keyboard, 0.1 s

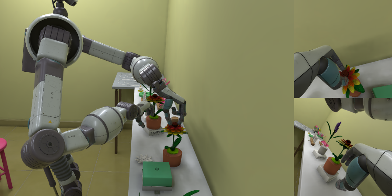R 21 557 1303, 30 84 46, 45 -55 70, 66, tips 21 15 154, 33 101 155, 9 101 155. L 155 470 1085, 4 98 -19, -98 0 -22, 13, tips 21 -33 153, 23 -78 155, 9 -55 86. Camera 692, 1 31 95, 100 -4 0

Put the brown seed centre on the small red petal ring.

L> x13 thumb 1 1 1 index 0 -1 1
